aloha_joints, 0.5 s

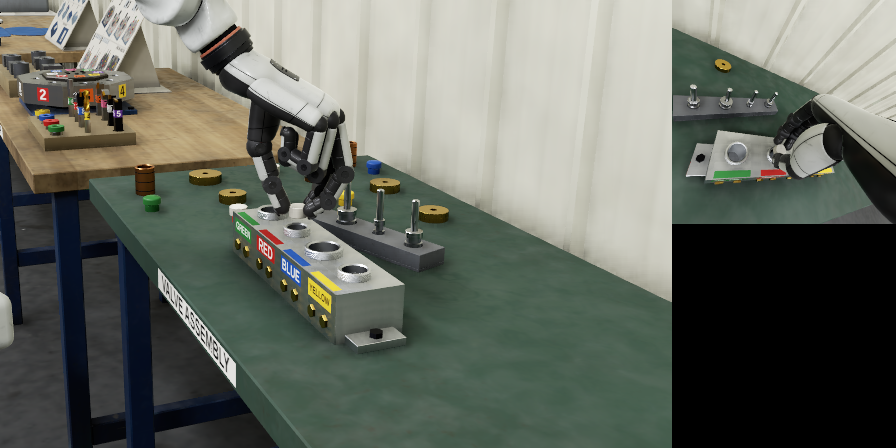R joints 57 -3 114 3 37 -27, 401 -436 952, 2 0 -100, 68 -73 1, 15, tips 22 48 176, 34 84 178, 9 85 177, -14 61 80, -31 60 73. Torso joints 378. Base. Camera -371 -1202 1275, 71 64 -31, 68 -73 3
[0.991, -0.045, 1.987, 0.045, 0.646, -0.473, 0.11, 0.022, 0.048, 0.176, 0.034, 0.084, 0.178, 0.009, 0.085, 0.177, -0.014, 0.061, 0.080, -0.031, 0.060, 0.073, 0.378, 0.000, 0.000, 0.000]

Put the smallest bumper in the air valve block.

[0.989, -0.042, 1.991, 0.023, 0.648, -0.461, 0.00, 0.023, 0.054, 0.174, 0.033, 0.079, 0.177, 0.009, 0.083, 0.176, -0.015, 0.061, 0.080, -0.030, 0.060, 0.073, 0.378, 0.000, 0.000, 0.000]
